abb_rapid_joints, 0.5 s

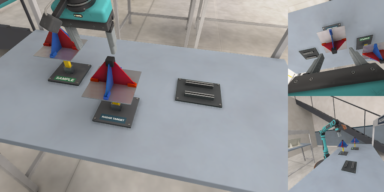R joints 50 -12 91 6 88 -26, 403 -369 299, 23 -10 -97, 40 92 0, 80. Base. Camera -31 -393 557, 67 -16 -72, -22 -98 1
MoveAbsJ [50.0,-11.9,91.2,6.4,87.9,-25.8], vmax, fine, tool0;
g_MoveTo 80.4;
Set_base [0.0,0.0,0.0];

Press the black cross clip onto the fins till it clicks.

MoveAbsJ [50.6,-15.8,93.6,6.5,89.6,-26.2], vmax, fine, tool0;
Set_base [-0.1,-0.1,0.0];
